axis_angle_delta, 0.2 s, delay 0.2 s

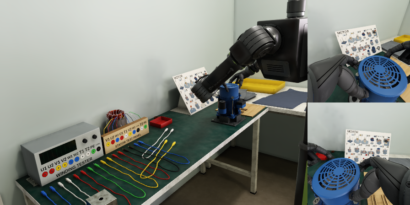R 522 -209 219, 4 56 -83, 99 -10 -3, 63, tips 7 1 104, 20 78 105, 6 76 105, -8 34 55, -18 34 49. L 525 -104 218, 3 -58 -82, -100 -9 3, 63, tips 8 -1 104, 20 -77 105, 5 -76 105, -8 -34 55, -18 -33 50. Base. Camera -525 1029 627, 82 -49 -29, -54 -84 -8

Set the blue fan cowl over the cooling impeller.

right position: -0.1 -0.9 0.4; rotation: 0.61 0.10 0.78 0.1; gripper: 6.2; thumb: 1.1 0.0 0.1; index: 0.1 -0.3 0.1; middle: 0.0 0.0 0.0; ring: 0.0 0.0 0.1; little: 0.1 -0.1 0.1
left position: 0.0 1.0 0.3; rotation: -0.69 0.23 0.69 0.3; gripper: 5.6; thumb: 0.6 -0.8 0.1; index: -0.1 0.3 0.0; middle: 0.0 0.4 0.0; ring: 0.0 0.0 -0.1; little: 0.0 0.0 0.0
base: 0.0 0.0 0.0
